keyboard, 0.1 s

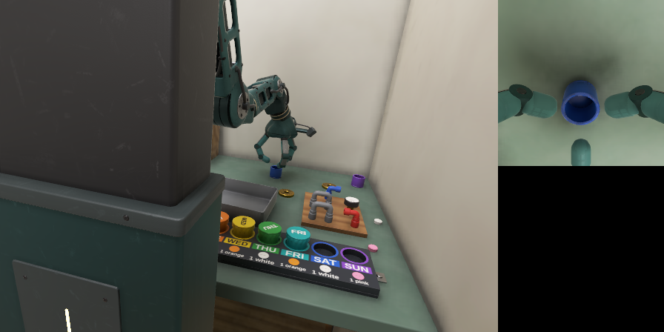R 113 277 874, 0 100 0, -76 0 -65, 46, tips 0 -32 137, 27 16 137, -27 15 137. Base. Camera 317, 3 31 95, 100 -9 0

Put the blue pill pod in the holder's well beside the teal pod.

> d1 f5
